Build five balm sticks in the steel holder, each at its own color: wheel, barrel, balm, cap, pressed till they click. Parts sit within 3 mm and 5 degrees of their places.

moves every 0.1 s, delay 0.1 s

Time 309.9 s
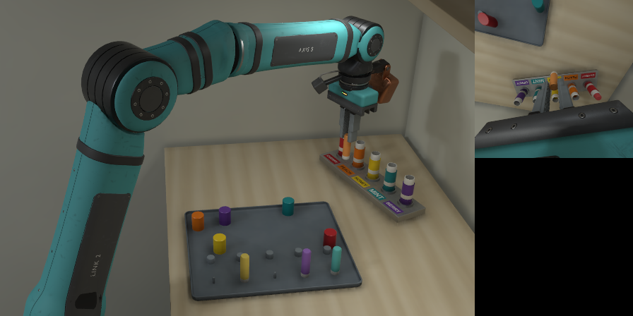C531 R563671558499600499447500585016

R526493548
R519499535
R512504523
R506505511
hold
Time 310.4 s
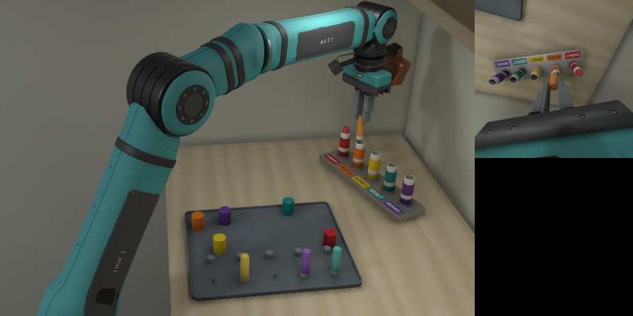C531 R574669578499600499447500585016

hold
hold
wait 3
R499498498
hold
hold
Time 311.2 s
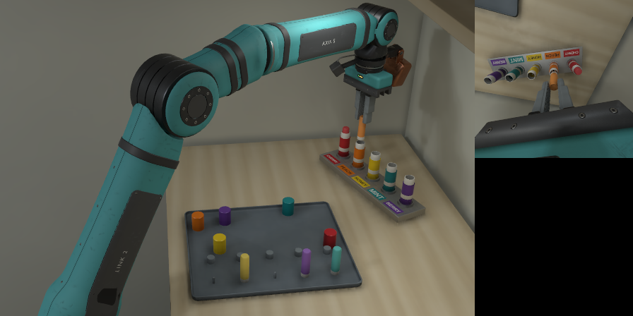C531 R575671580500600500447500585016

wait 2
R499501500
R500505500
R500510500
R499513499
R499515499
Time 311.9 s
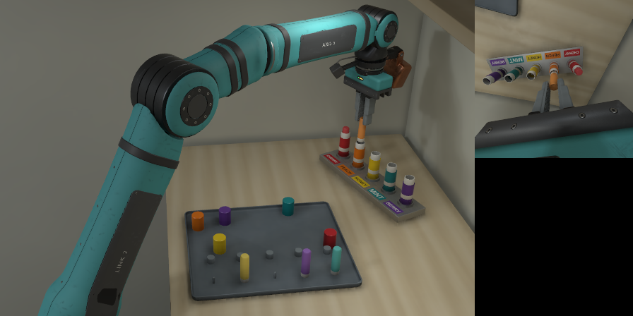C531 R576672580500600500447500585016

R498517499
R499521499
R499524499
R499523499
R499517499
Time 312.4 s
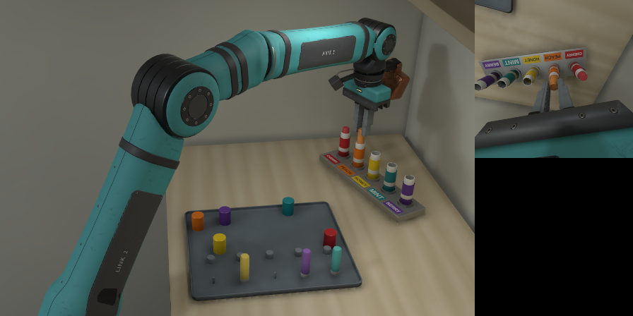C531 R576680580500600500447500585016

R499510499
hold
hold
hold
R499499500500500500515
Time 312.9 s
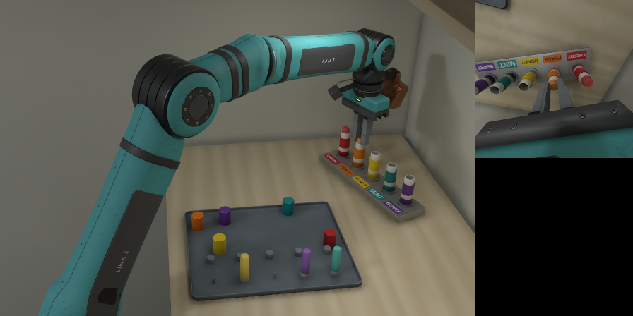C531 R576685580500600500447500585016

hold
hold
R499498499
R499496499
R499489498
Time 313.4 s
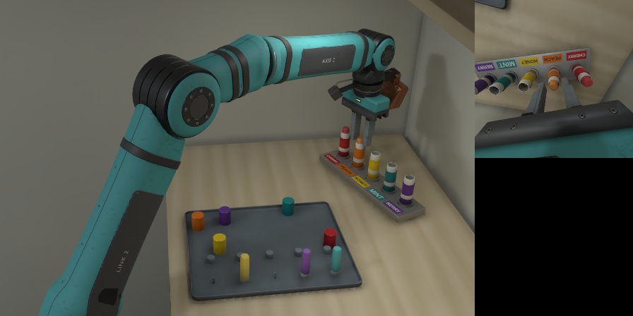C531 R576685580500600500447500585031

R497482496
R489480485
R479484471
R469491457
R463497448
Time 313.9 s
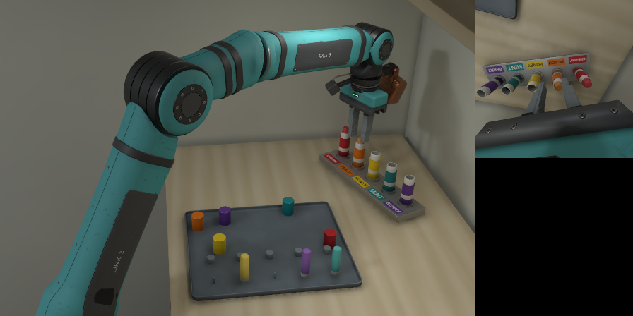C531 R572680575500600500447500585031

R459501443
R458503442
R457504441
R458504441
R458504440
